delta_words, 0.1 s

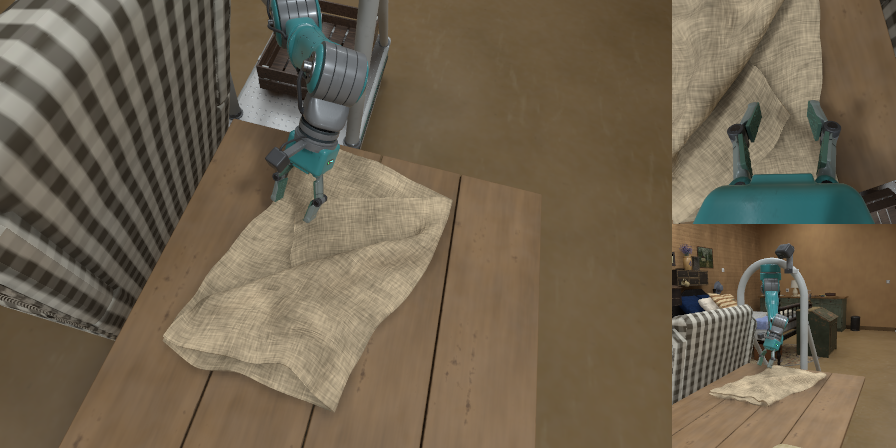R -51 574 327, -29 87 -40, -82 -1 57, 60. Camera 1463, 4 89 45, 100 -4 0

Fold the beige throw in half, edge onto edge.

R right 1 away 1 tipaway 0
